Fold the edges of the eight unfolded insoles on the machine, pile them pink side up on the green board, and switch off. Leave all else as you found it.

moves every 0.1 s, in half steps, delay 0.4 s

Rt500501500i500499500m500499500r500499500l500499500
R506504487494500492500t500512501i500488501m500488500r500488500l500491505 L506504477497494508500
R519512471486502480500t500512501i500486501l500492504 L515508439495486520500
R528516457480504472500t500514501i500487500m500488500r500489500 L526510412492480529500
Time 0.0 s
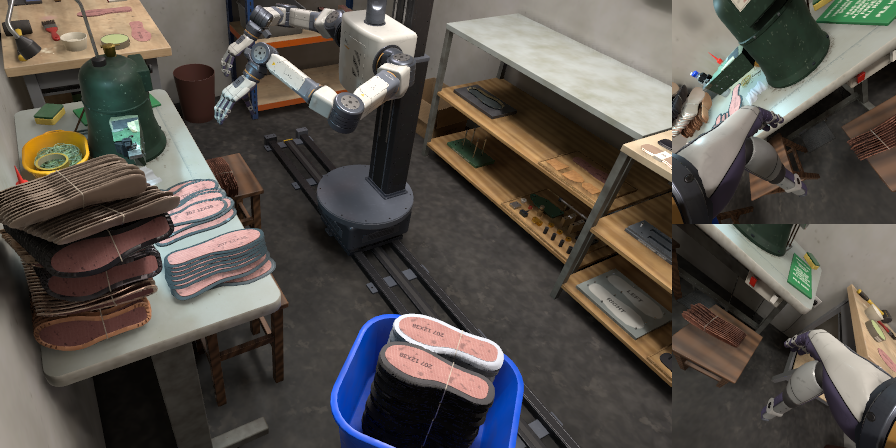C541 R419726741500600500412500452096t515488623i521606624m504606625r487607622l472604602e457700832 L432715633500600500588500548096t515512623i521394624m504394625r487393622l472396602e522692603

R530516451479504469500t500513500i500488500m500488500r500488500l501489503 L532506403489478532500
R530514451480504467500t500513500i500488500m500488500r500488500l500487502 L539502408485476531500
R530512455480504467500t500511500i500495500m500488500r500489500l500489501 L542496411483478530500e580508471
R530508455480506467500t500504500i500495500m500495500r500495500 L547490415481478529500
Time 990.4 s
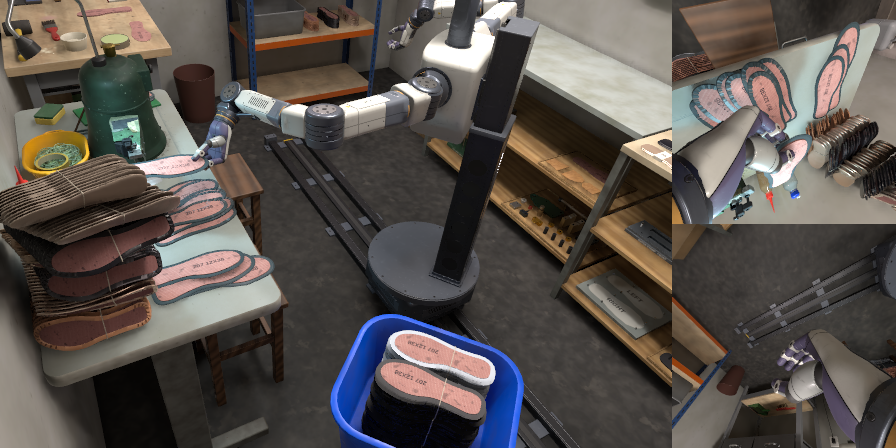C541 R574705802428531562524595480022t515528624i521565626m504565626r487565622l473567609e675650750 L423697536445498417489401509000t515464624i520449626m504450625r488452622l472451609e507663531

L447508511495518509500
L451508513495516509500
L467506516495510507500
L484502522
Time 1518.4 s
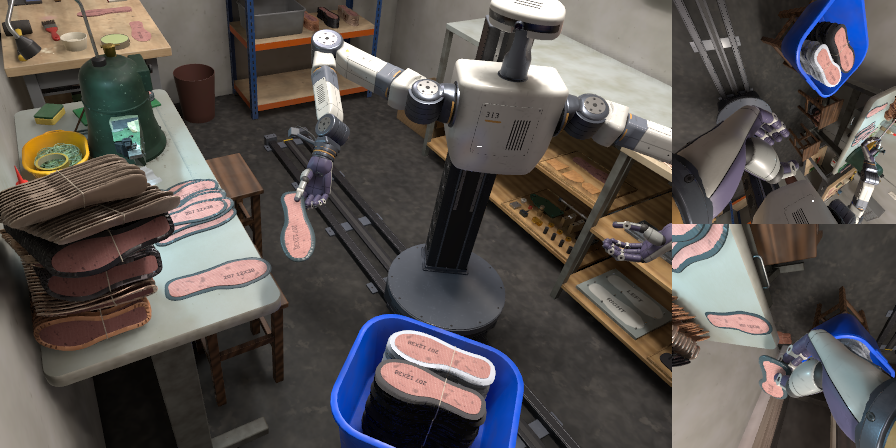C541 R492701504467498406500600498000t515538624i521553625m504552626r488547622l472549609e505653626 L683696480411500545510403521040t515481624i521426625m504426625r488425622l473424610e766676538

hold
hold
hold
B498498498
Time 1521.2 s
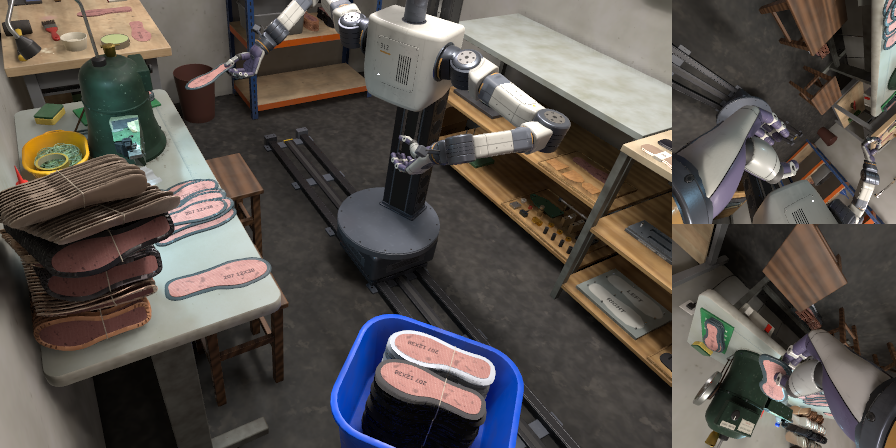C541 R416701695419498441499600499000t515538624i521553626m505552626r488547622l472549609e496653788 L558696567453500588520403511040t515481624i521426625m504426625r488425622l473424610e660676568

hold
hold
hold
hold
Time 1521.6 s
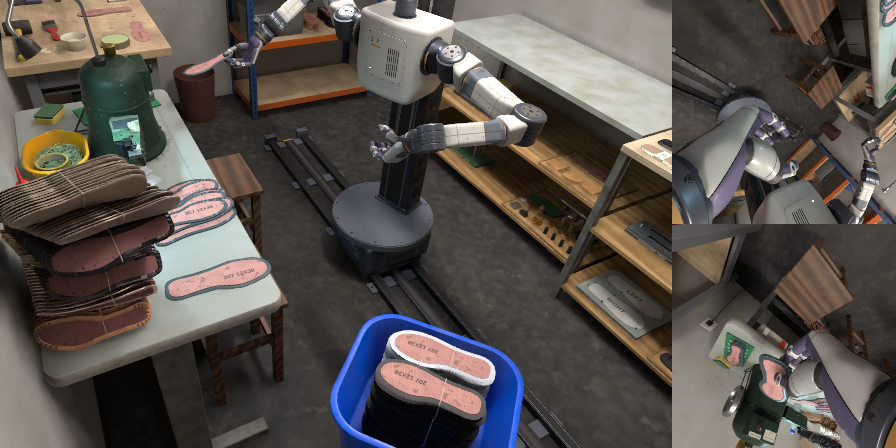C541 R412701715416498446499600498000t515538624i521553626m505552626r488547622l472549609e497653802 L546695578458501591521403510040t515481624i521426625m504426625r488425622l473424610e647676572

hold
hold
hold
hold
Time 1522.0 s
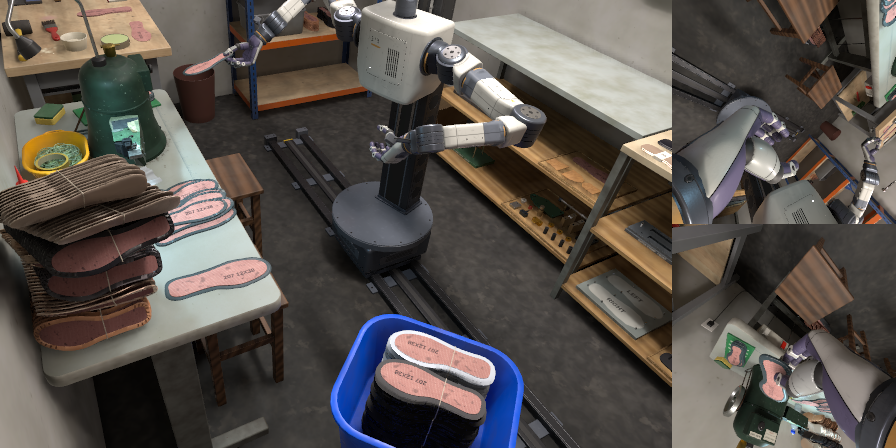C541 R412701715416498446499600499000t515538624i521553626m505552626r488547622l472549609e497653802 L546696578458500591521403510040t515481624i521426625m504426625r488425622l473424610e647676572

hold
hold
hold
hold
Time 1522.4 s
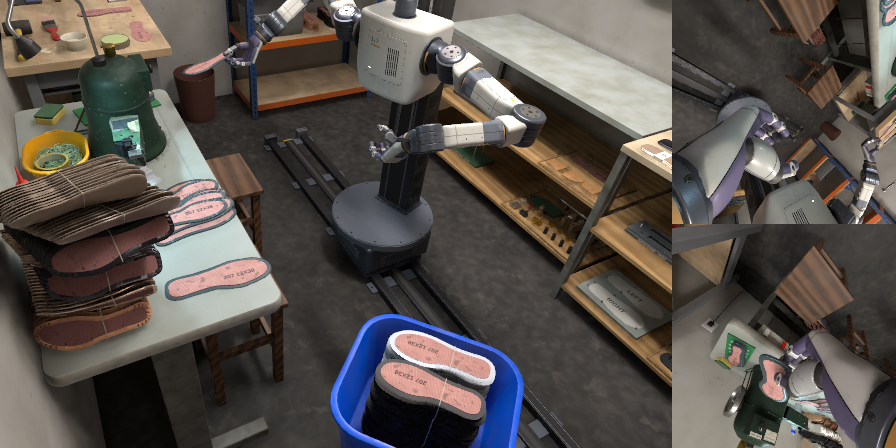C541 R412701715416498447499600499000t515538624i521553626m505552626r488547622l472549609e497653802 L545696578458500591521403510040t515481624i521426625m504426625r488425622l473424610e647676572

hold
hold
hold
hold
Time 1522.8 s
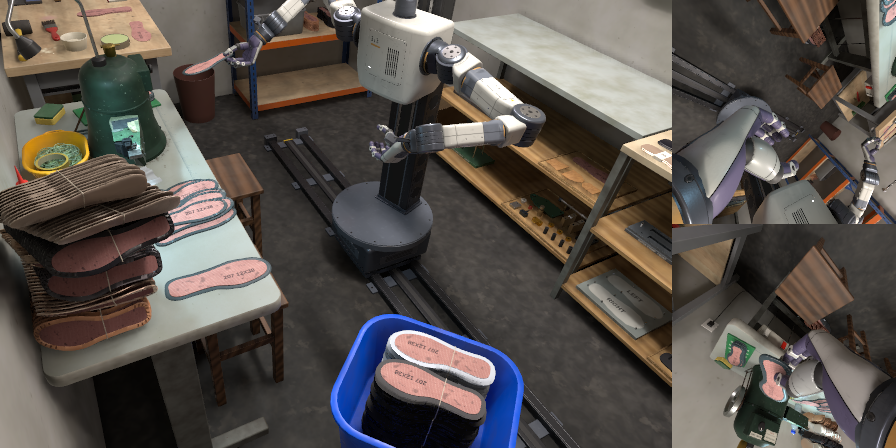C541 R412701715416498447499600499000t515538624i521553626m505552626r488547622l472549609e497653802 L545696578458500591521403510040t515481624i521426625m504426625r488425622l473424610e647676572

Rt502512496
hold
hold
hold
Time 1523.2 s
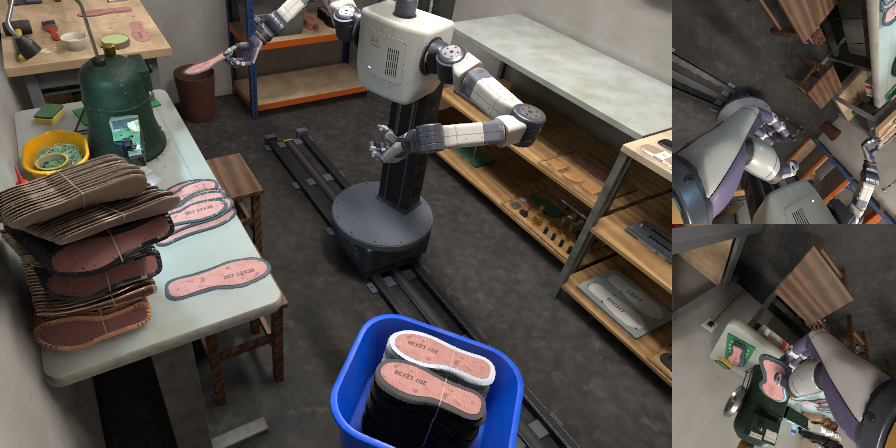C541 R412701715416498447499600499000t515538624i521553626m505552626r488547622l472549609e497653802 L545696578458500591521403510040t515481624i521426625m504426625r488425622l473424610e647676572

hold
hold
hold
hold
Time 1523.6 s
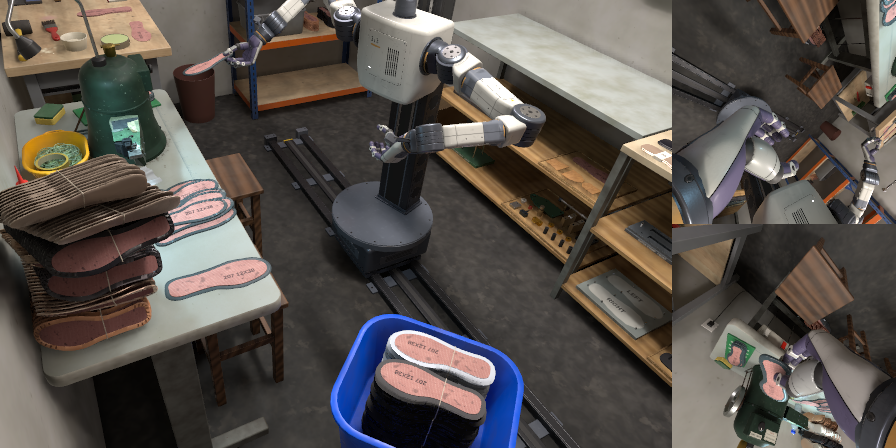C541 R412701715416498447499600499000t516538624i521553625m505552626r488547622l472549609e497653802 L545696578458500591521403510040t515481624i521426625m504426625r488425622l473424610e647676572

hold
hold
hold
hold
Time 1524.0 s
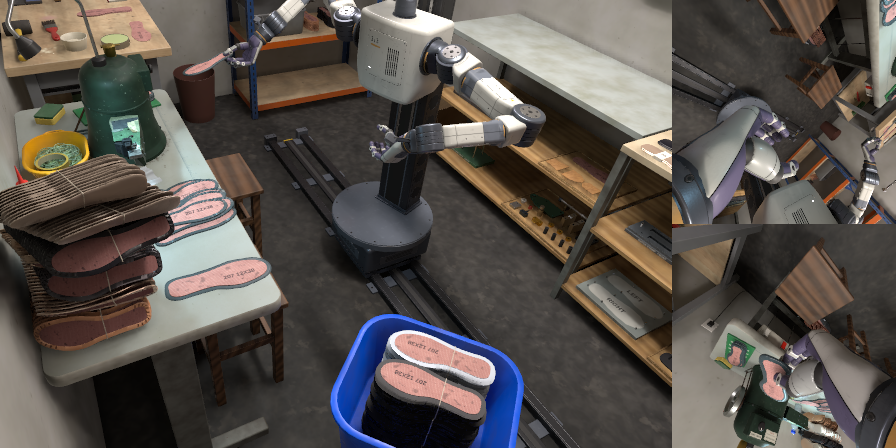C541 R412701715416498447499600499000t516538624i521553625m505552626r488547622l472549609e497653802 L545696578458500591521403510040t515481624i521426625m504426625r488425622l473424610e647676572

hold
hold
hold
hold
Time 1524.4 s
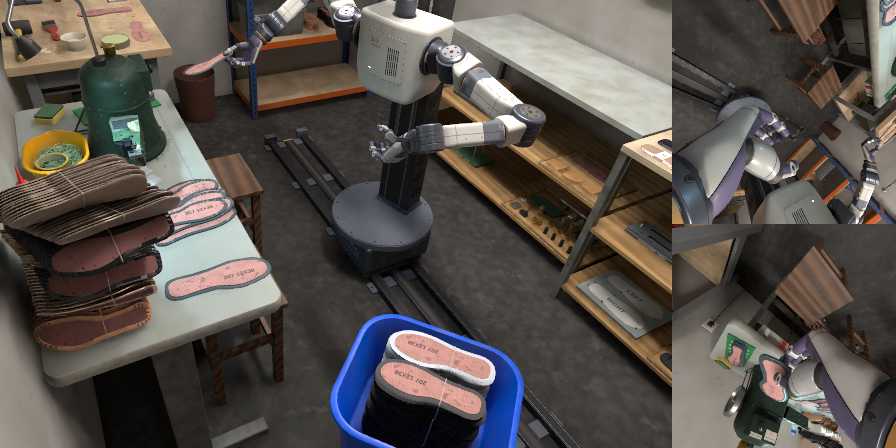C541 R412701715416498447499600499000t516538624i521553625m505552626r488547622l472549609e497653802 L545696578458500591521403510040t515481624i521426625m504426625r488425622l473424610e647676572

hold
hold
hold
hold
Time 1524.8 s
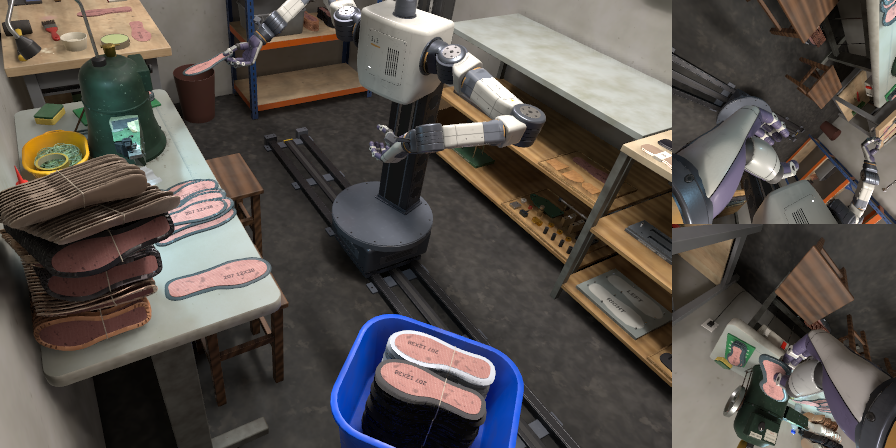C541 R412701715416498447499600499000t516538624i521553625m505552626r488547622l472549609e497653802 L545696578458500591521403510040t515481624i521426625m504426625r488425622l473424610e647676572

hold
hold
hold
hold
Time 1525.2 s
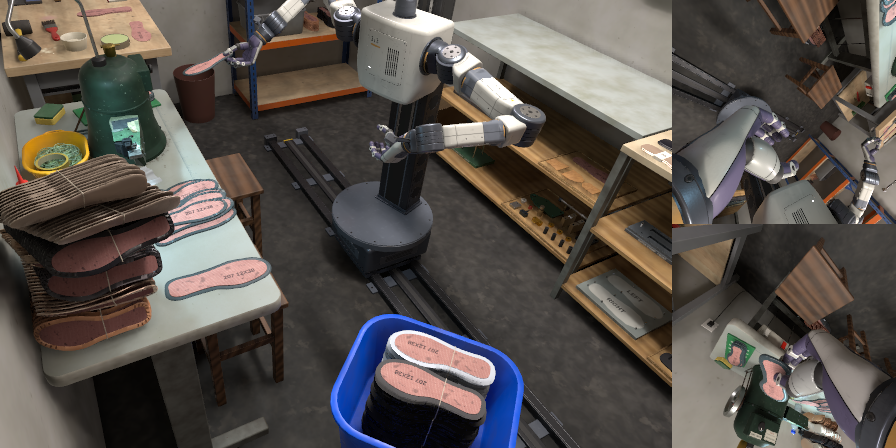C541 R412701715416498447499600499000t516538624i521553625m505552626r488547622l472549609e497653802 L545696578458500591521403510040t515481624i521426625m504426625r488425622l473424610e647676572

Rt501512496m499493497
hold
hold
hold
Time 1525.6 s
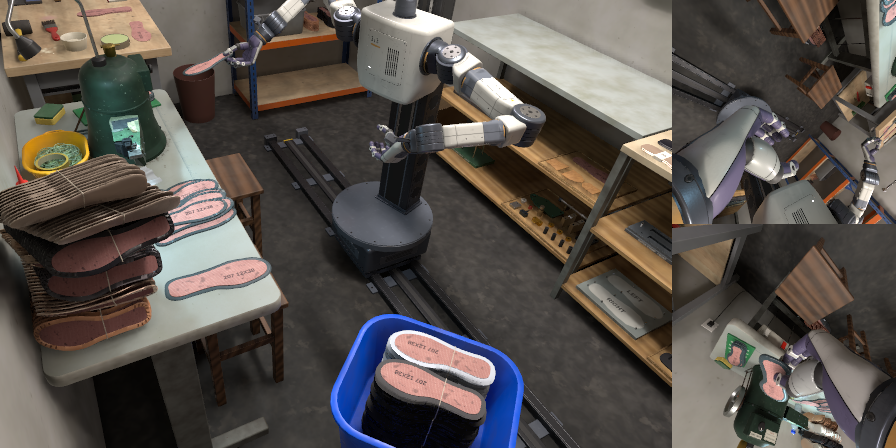C541 R412701715416498447499600499000t516538624i521553625m505552626r488547622l472549609e497653802 L545696578458500591521403510040t515481624i521426625m504426625r488425622l473424610e647676572

hold
hold
hold
hold
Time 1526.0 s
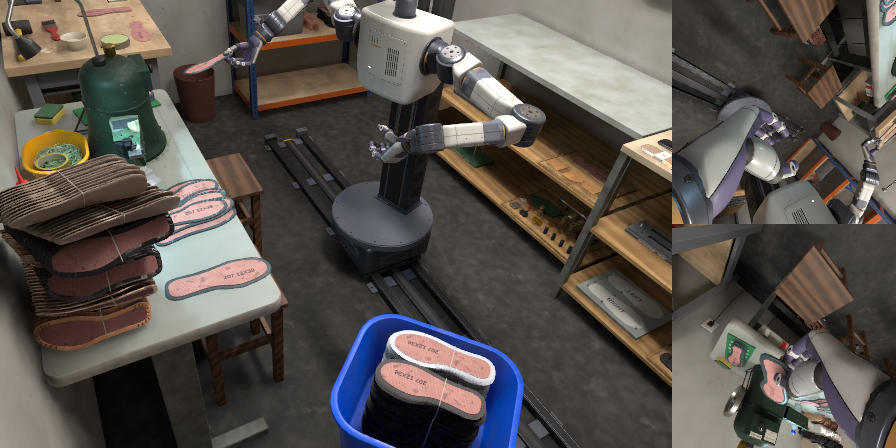C541 R412701715416498447499600499000t516537624i521553625m503550625r488547622l472549609e497653802 L545696578458500591521403510040t515481624i521426625m504426625r488425622l473424610e647676572

hold
hold
hold
hold
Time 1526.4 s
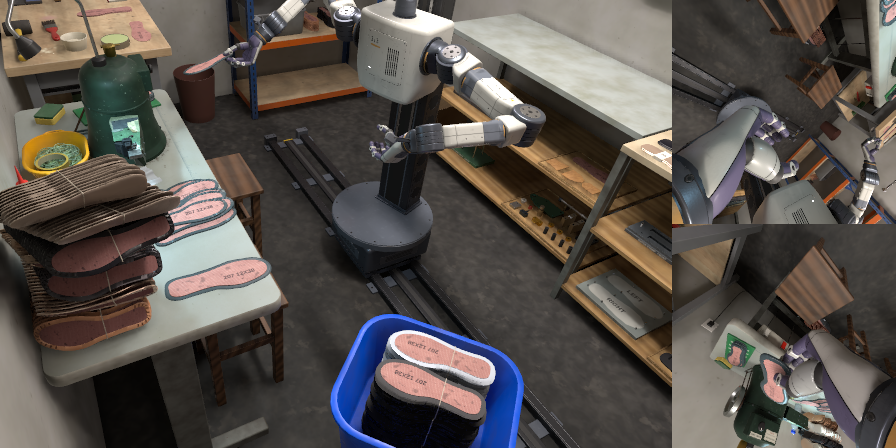C541 R412701715416498447499600499000t516537624i521553625m503550625r488547622l472549609e497653802 L545696578458500591521403510040t515481624i521426625m504426625r488425622l473424610e647676572

hold
Rt500513496m501495497
hold
hold
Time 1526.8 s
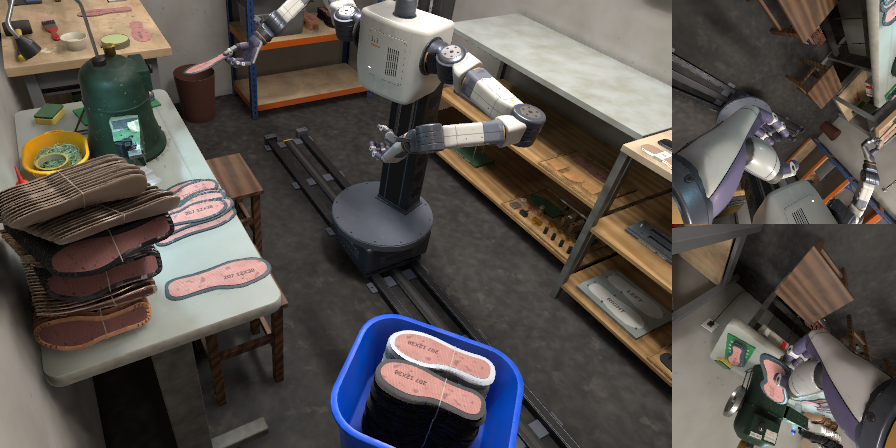C541 R412701715416498447499600499000t516537624i521553625m503550625r488547622l472549609e497653802 L545696578458500591521403510040t515481624i521426625m504426625r488425622l473424610e647676572

hold
hold
hold
hold
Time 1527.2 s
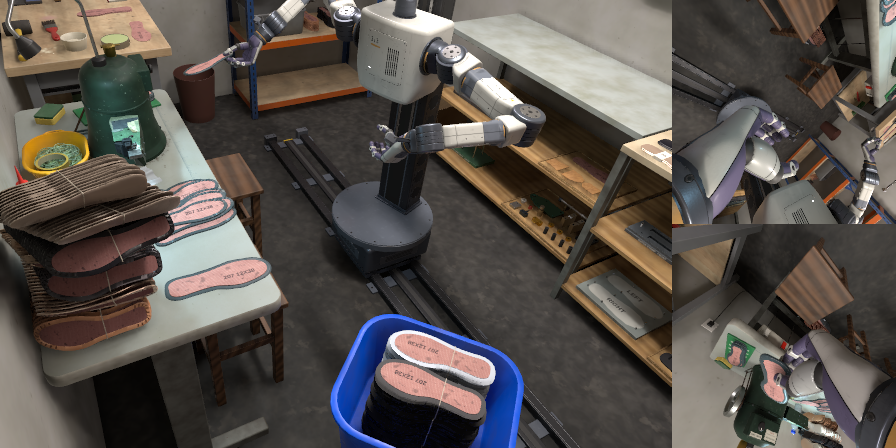C541 R412701715416498447499600499000t515538624i521553625m503551625r488547622l472549609e497653802 L545696578458500591521403510040t515481624i521426625m504426625r488425622l473424610e647676572

R463514496506514500500
R424526493513528500500
R400534489517536500500
R400536489517536500500
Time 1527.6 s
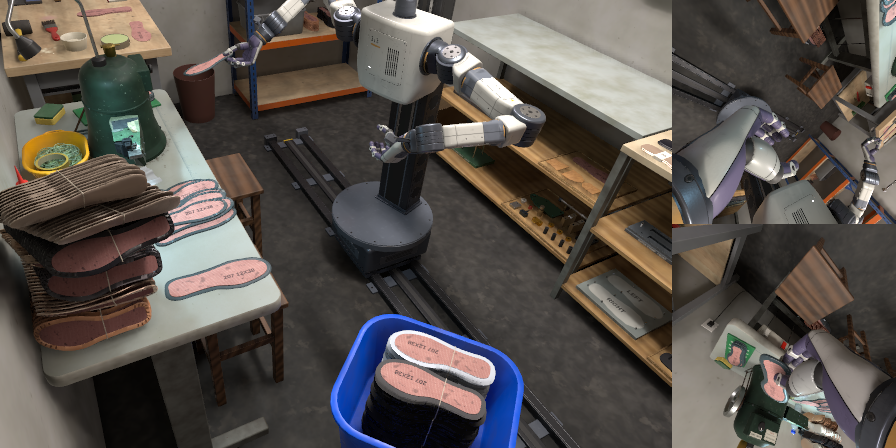C541 R412701715416498447499600499000t515538624i521553626m503551625r488547622l472549609e497653802 L545696578458500591521403510040t515481624i521426625m504426625r488425622l473424610e647676572

R403536487516536501500
R405538486515532501500
R404546479513524500500
R405554473506514500500
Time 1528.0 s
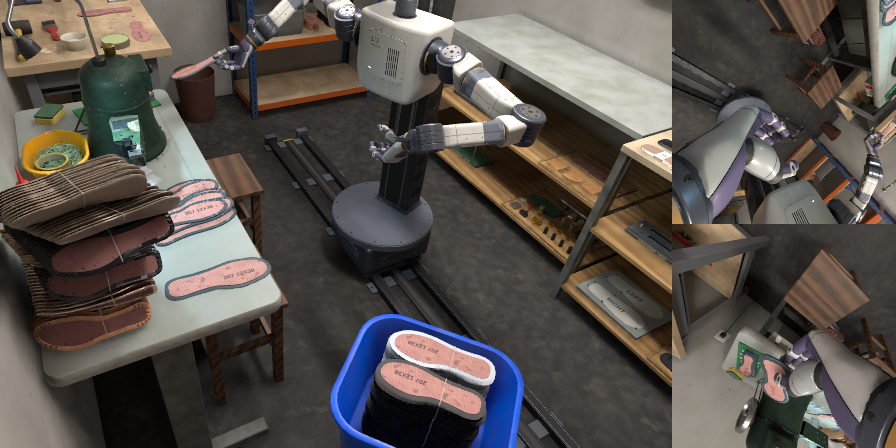C541 R397706714407502462499600508000t515538624i521553626m503551625r488547622l472549609e478660794 L545696578458500591521403510040t515481624i521426625m504426625r488425622l473424610e647676572

R409558468504508501500
R416558467
R432554470
R447546477
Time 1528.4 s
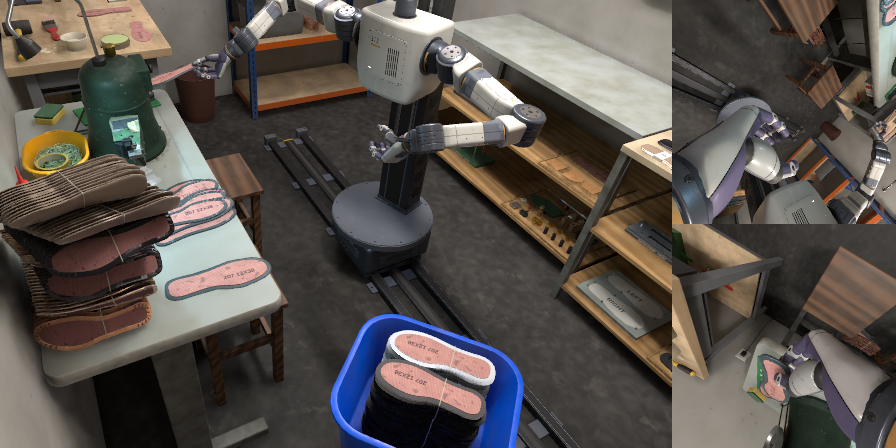C541 R378714711402504481501599517000t515538624i521553626m503551625r488547622l472549609e460666779 L545696578458500591521403510040t515481624i521426625m504426625r488425622l473424610e647676572

R465538486
R478530490
R491520495t499512495i500493497
hold
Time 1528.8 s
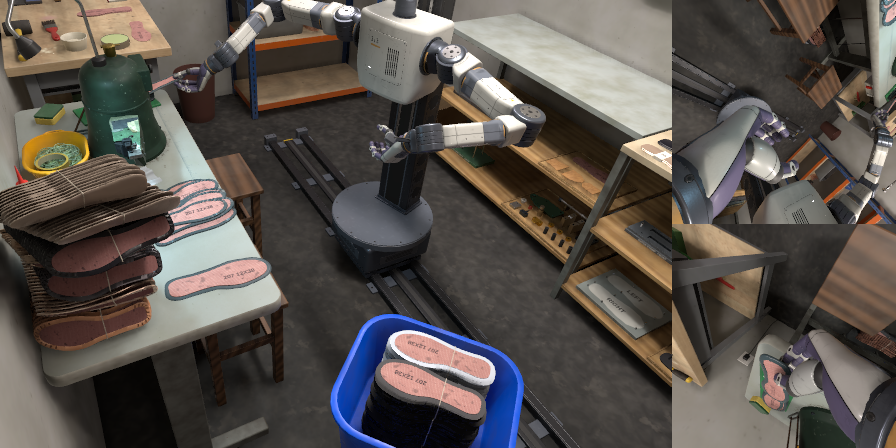C541 R362725705402504483501598518000t515538624i521553626m503551625r488547622l472549609e451671767 L545696578458500591521403510040t515481624i521426625m504426625r488425622l473424610e647676572

hold
hold
hold
hold
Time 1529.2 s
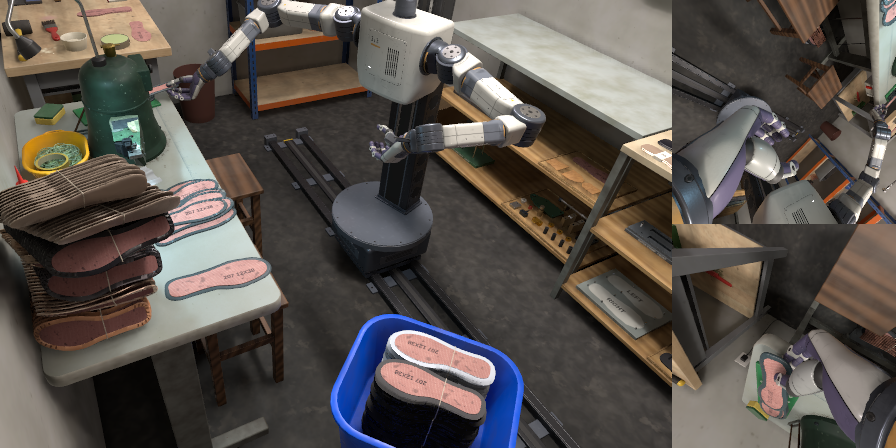C541 R358730703402504483501598518000t515538624i521553626m503551625r488547622l472549609e449673764 L545696578458500591521403510040t515481624i521426625m504426625r488425622l473424610e647676572

R500498500
R501498498
hold
hold
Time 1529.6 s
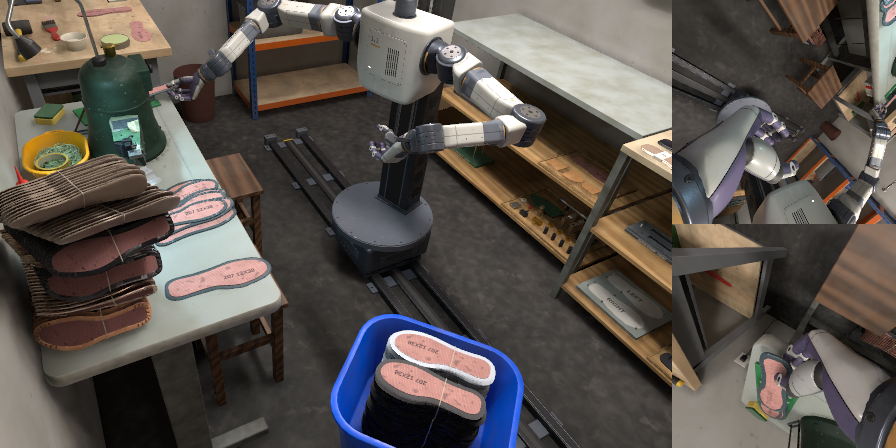C541 R358730703402504483501598518000t515538624i521553625m503551625r488547622l472549609e449673764 L545696578458500591521403510040t515481624i521426625m504426625r488425622l473424610e647676572

hold
hold
Rt500510497i499494498m501495498
Rt500504499i500498499m500498499
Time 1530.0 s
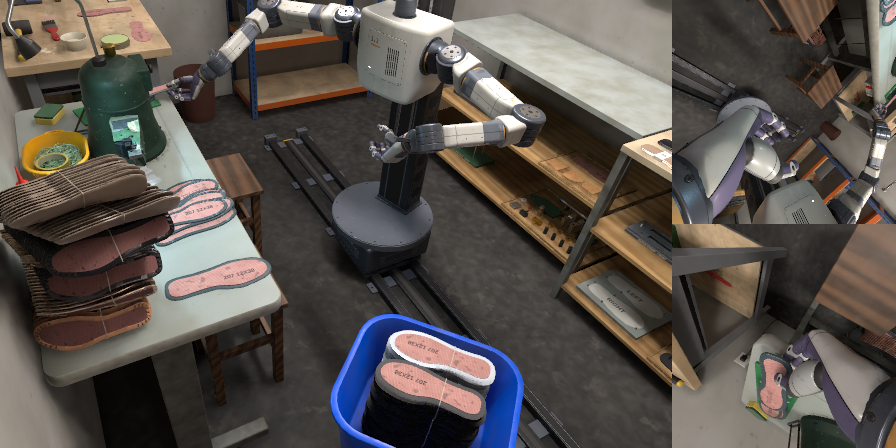C541 R358730703402504483501598518000t515538624i521553625m503551625r488547622l472549609e449673764 L545696578458500591521403510040t515481624i521426625m504426625r488425622l473424610e647676572

Rt500499500i500501500m500501500r500501500l500501500
Rt500497500i500503500m500503500r500503500l500503500
Rt500496500i500504500m500505500r500505500l500505500
Rt500490500i500512500m500511499r500517500l500513500
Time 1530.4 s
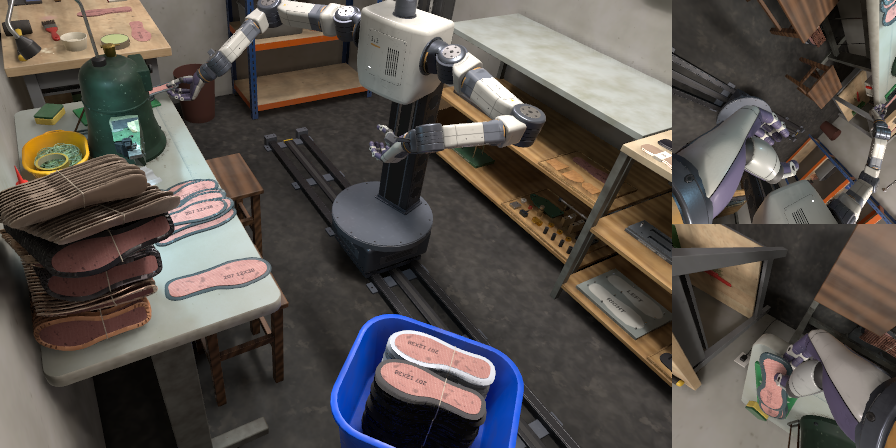C541 R358730703402504483501598518000t515538624i521553625m504551626r488547622l472549609e449673764 L545696578458500591521403510040t515481624i521426625m504426625r488425622l473424610e647676572

Rt500494500i500509500m500511500r500518501l500512500
Ri500505500r500511500l500508500
Rl500506500
Rr500500499
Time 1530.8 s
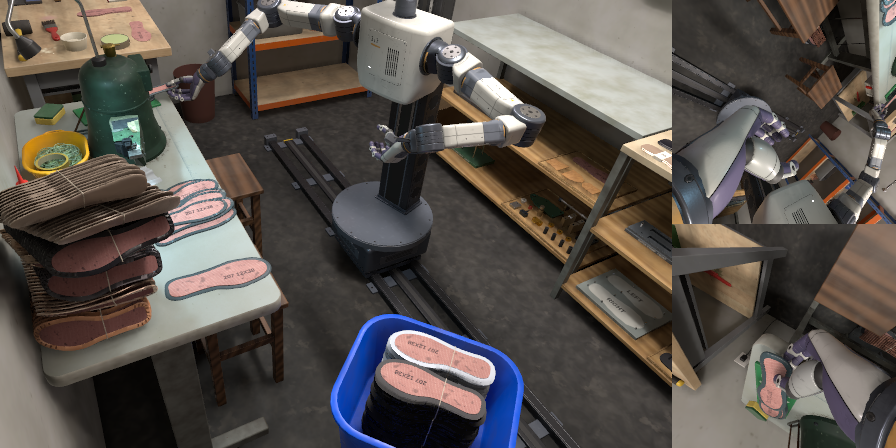C541 R358730703402504483501598518007t515534624i521557625m503555625r488551622l472553609e449673764 L545696578458500591521403510040t515481624i521426625m504426625r488425622l473424610e647676572

hold
hold
R502500501501500498500
R516496503501494490500
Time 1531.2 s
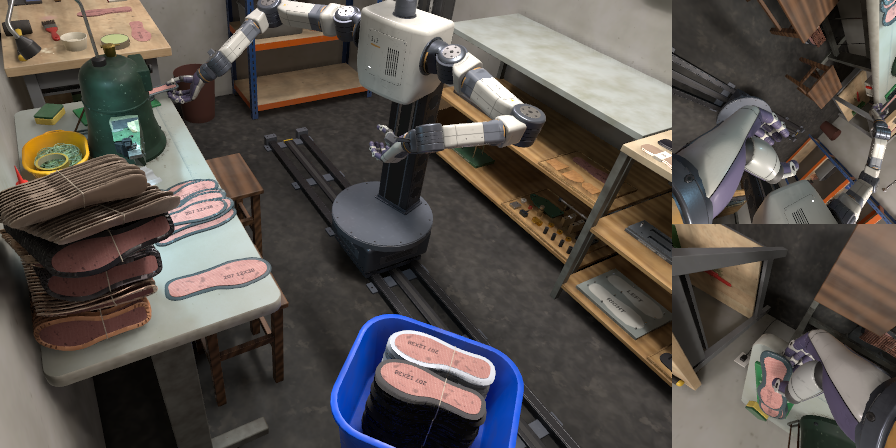C541 R358730703402504483501598518021t515529624i521565625m503565625r488565622l472564609e449673764 L545696578458500591521403510040t515481624i521426625m504426625r488425622l473424610e647676572

R535492508503490478500
R550490513504486470500
R552490514505484468500
R535488521505484468500
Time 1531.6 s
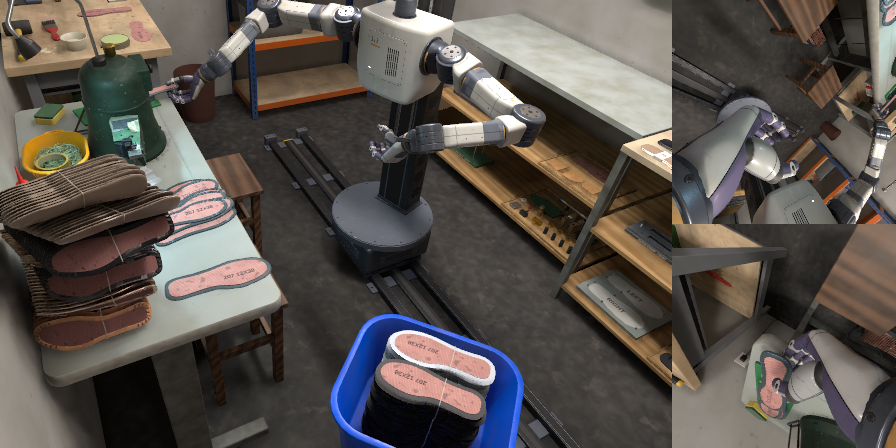C541 R358730703402504483501598518021t515529624i521564625m503565625r488565622l472567609e449673764 L545696578458500591521403510040t515481624i521426625m504426625r488425622l473424610e647676572

R515486531507484468500
R496484541507486468500
R487482549505486468500
R482482551506484466500
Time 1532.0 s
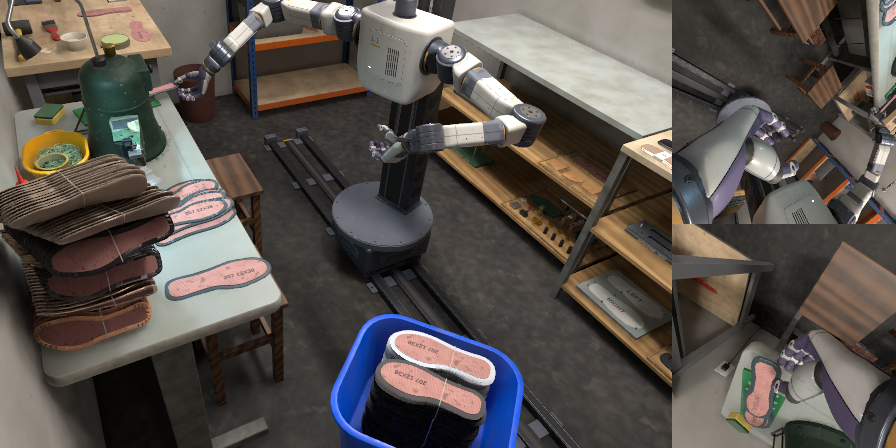C541 R368729705407525474519596522021t515529624i521564625m503565625r488565622l472567609e454669772 L545696578458500591521403510040t515481624i521426625m504426625r488425622l473424610e647676572

R481482548505484468500
R487488531503488478500
hold
R499500502
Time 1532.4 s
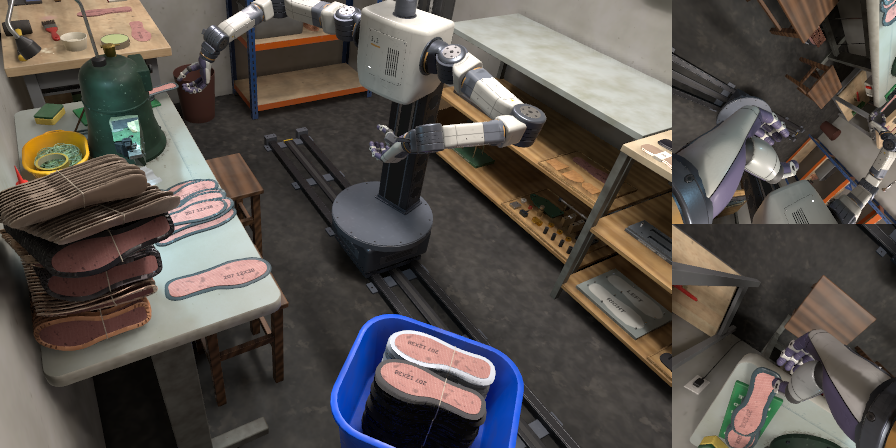C541 R368727714418545466537588528021t515529624i521564625m503565625r488565622l472567609e456667775 L545696578458500591521403510040t515481624i521426625m504426625r488425622l473424610e647676572

hold
hold
hold
hold
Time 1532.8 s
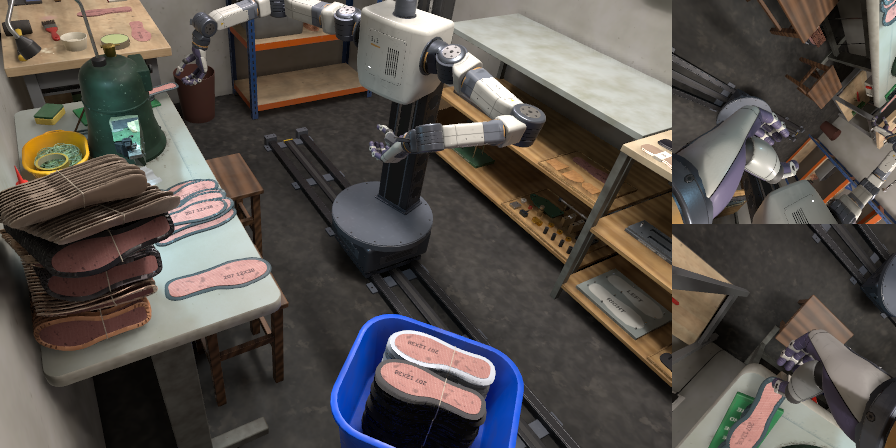C541 R366725719427556462546582533021t515529624i521564625m503565625r488565622l472567609e455667774 L545696578458500591521403510040t515481624i521426625m504426625r488425622l473424610e647676572

hold
hold
R489500494 L523526464480488495500
R477500488 L548552428461476491500
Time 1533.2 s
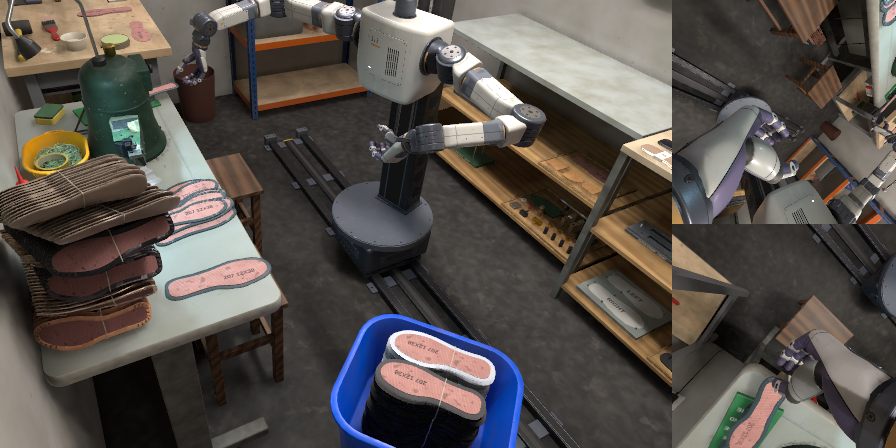C541 R366725719426556462546583533021t515529624i521564625m503565625r488565622l472567609e455667774 L545696578458500591521403510040t515481624i521426625m504426625r488425622l473424610e647676572

R471498481 L571564406451472489500
R471498481502500501500 L577560406449474489500
R471500479 L583552408450476487500
R470500477 L587544414450478485500
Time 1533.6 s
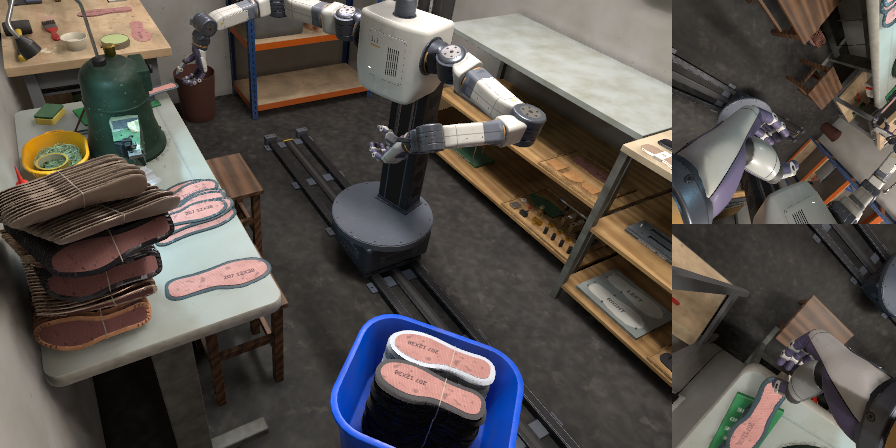C541 R366725719426556462546583533021t515529624i521564625m504565625r488565622l472567609e455667773 L546697576456504590520403515040t515481624i521426625m504426625r488425622l473424610e648676573

R467500472e476502460 L597538417451482483500
R467500472e477498458 L602530421451484483500
R466500471 L609522424452486481500
R467500474 L613516431454488480500
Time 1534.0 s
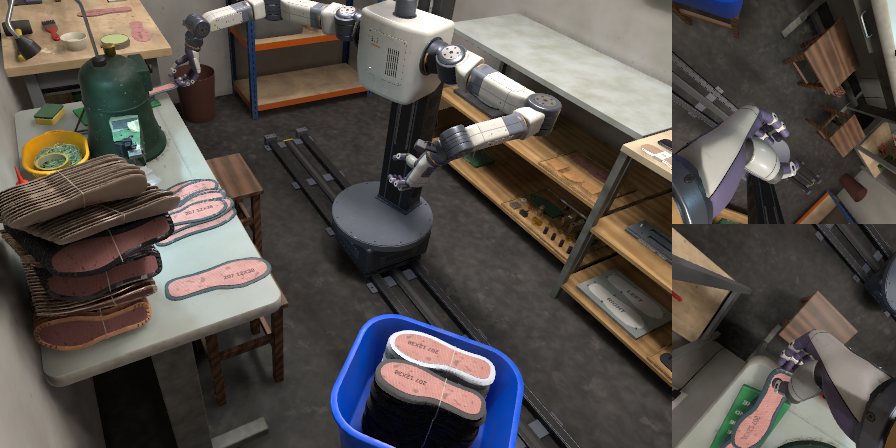C541 R360725715426556462546582534021t515529624i521564625m503565625r488565622l472567609e451669767 L561710556442536573507413549040t515481624i521426625m504426625r488425622l473424610e660670580

R467500472 L618508435455490478500
R467500472 L622504443455492478500e538462556
R467500472 L624498448455494476500
R469500472 L625494457456496474500
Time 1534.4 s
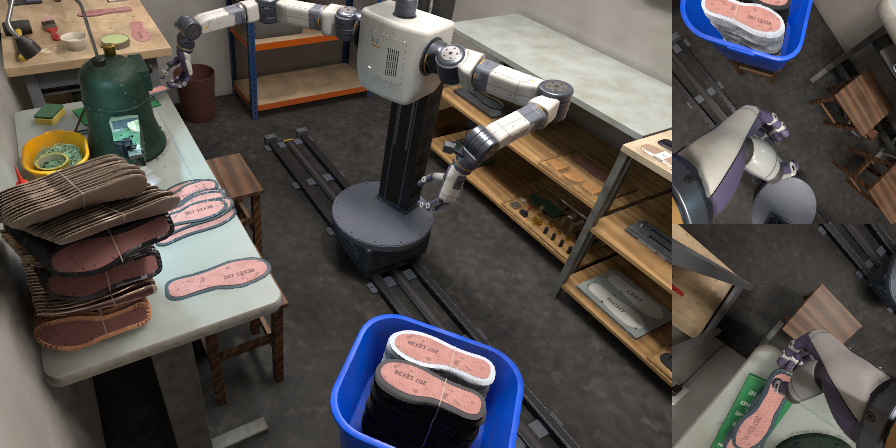C541 R353725709426556462546582533021t515529624i521564625m503565625r488565622l472567609e446669758 L581718539441564549491434575040t515481624i521426625m504426625r488425622l473424610e670663590

R469500472 L629488464459498471500
R474500476 L630482473460500469500
R495496490 L630478480462502468500e523468563
R519488507 L629476488463502466500
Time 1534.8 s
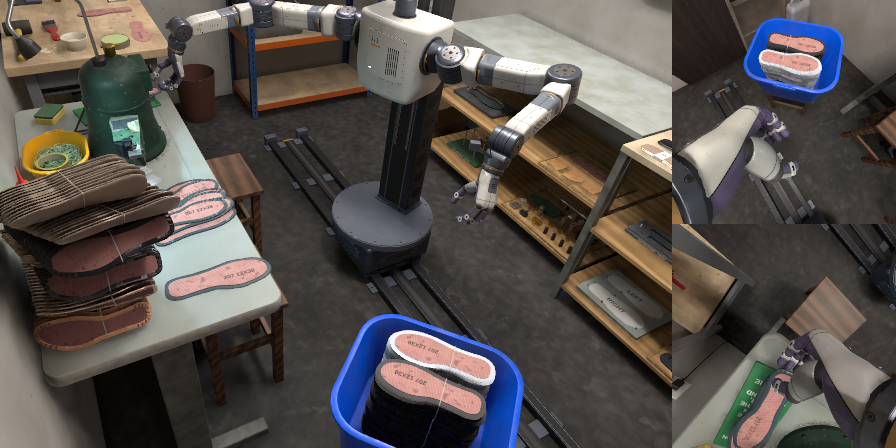C541 R347725704426556462546582534021t515529624i521564625m503565625r488565622l472567609e442670748 L605720526450584523479462590040t515481624i521426625m504426625r488425622l473424610e677655600

R544464520 L630470499466504465500
R560442521 L628466509469506462500
R578436519495498502500 L629464518470508458500
R591444517492498506500 L620468521471508460500e515490577
